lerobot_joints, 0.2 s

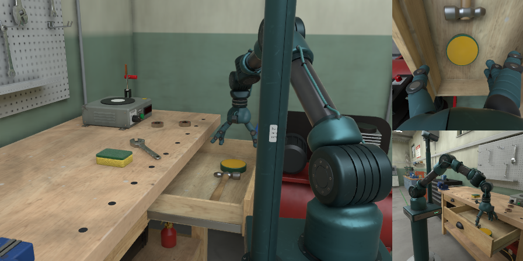R joints -19 48 77 0 55 -61, 664 224 120, 0 0 -100, 18 98 0, 120, tips 0 -71 145, 35 96 135, 12 67 147, -12 67 147, -35 97 133. Camera -709 246 562, 95 10 -28, 11 -99 1
{"j1.pos": -19.3, "j2.pos": 48.0, "j3.pos": 77.0, "j4.pos": 0.3, "j5.pos": 54.8, "j6.pos": -60.9, "grip.pos": 95, "thumb_x.pos": 0.0, "thumb_y.pos": -71.3, "thumb_z.pos": 144.6, "index_x.pos": 34.5, "index_y.pos": 96.5, "index_z.pos": 134.6, "middle_x.pos": 11.5, "middle_y.pos": 66.9, "middle_z.pos": 146.8, "ring_x.pos": -11.5, "ring_y.pos": 67.4, "ring_z.pos": 146.7, "little_x.pos": -34.5, "little_y.pos": 97.2, "little_z.pos": 133.2}

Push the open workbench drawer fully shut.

{"j1.pos": -16.7, "j2.pos": 43.3, "j3.pos": 78.6, "j4.pos": -2.3, "j5.pos": 57.5, "j6.pos": -61.3, "grip.pos": 94, "thumb_x.pos": 0.0, "thumb_y.pos": -70.6, "thumb_z.pos": 145.0, "index_x.pos": 34.5, "index_y.pos": 101.8, "index_z.pos": 130.4, "middle_x.pos": 11.5, "middle_y.pos": 66.8, "middle_z.pos": 146.8, "ring_x.pos": -11.5, "ring_y.pos": 67.2, "ring_z.pos": 146.8, "little_x.pos": -34.5, "little_y.pos": 102.3, "little_z.pos": 129.3}
